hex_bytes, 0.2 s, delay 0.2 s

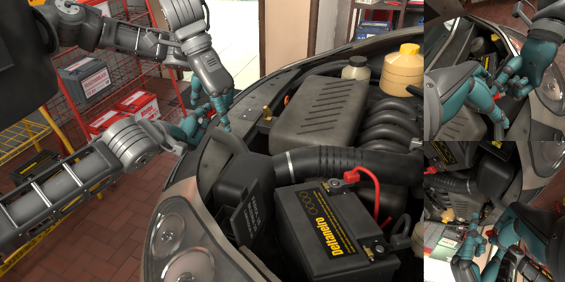R -49 378 642, 56 -26 78, 2 95 30, 0, tips 15 37 124, 17 56 125, 6 45 63, -10 43 56. L -42 385 643, -10 98 17, -62 -20 76, 71, tips 15 12 123, 15 -104 124, 6 -44 74, -10 -40 66. Camera 1367, -6 58 81, 100 10 0

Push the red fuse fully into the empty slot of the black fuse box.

800800800800800800FE78008008008008008008008008008008008007ED8097F47F990380260C7FB77C8048038A7810800800800800800800
